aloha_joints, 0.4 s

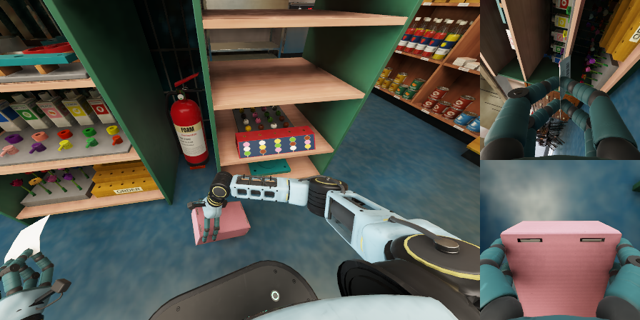R joints 49 25 -76 89 66 -64 57, 440 8 124, 1 39 -92, 100 0 1, 112, tips 19 -74 125, 19 77 124, -19 77 124, -19 -75 125. L joints -18 94 -49 127 -68 -90 153, 394 423 317, 95 27 17, 22 -15 -96, 0, tips 19 5 131, 19 -6 130, -19 -5 130, -19 7 130. Torso joints 49. Base. Head -20 45. Camera 128 -26 752, 66 -24 -71, -34 -94 0
[-0.310, 1.639, -0.860, 2.219, -1.189, -1.572, 2.678, 0.00, 0.019, 0.005, 0.131, 0.019, -0.006, 0.130, -0.019, -0.005, 0.130, -0.019, 0.007, 0.130, 0.862, 0.443, -1.326, 1.552, 1.146, -1.123, 1.001, 1.00, 0.019, -0.074, 0.125, 0.019, 0.077, 0.124, -0.019, 0.077, 0.124, -0.019, -0.075, 0.125, 0.049, 0.000, 0.000, 0.000, -0.343, 0.786]

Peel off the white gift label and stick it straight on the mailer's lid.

[-0.309, 1.639, -0.860, 2.219, -1.188, -1.571, 2.678, 0.00, 0.019, -0.003, 0.126, 0.019, 0.008, 0.123, -0.019, 0.009, 0.122, -0.019, -0.007, 0.122, 0.725, 0.709, -1.143, 1.682, 1.485, -0.960, 0.662, 1.00, 0.019, -0.060, 0.130, 0.019, 0.051, 0.133, -0.019, 0.051, 0.133, -0.019, -0.048, 0.133, 0.049, 0.000, 0.000, 0.000, -0.343, 0.786]
